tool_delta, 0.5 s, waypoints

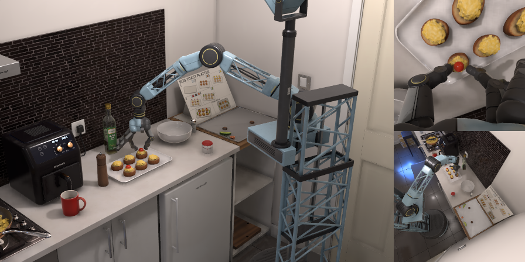R -304 1281 2574, -1 100 0, -98 -1 -19, 30, tips 0 -28 176, 30 123 158, 0 26 179, -30 121 160. Camera 1354, 0 42 91, 100 0 0

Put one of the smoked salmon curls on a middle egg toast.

R495484444500500500504t500498500i500501499m500502500r500504496
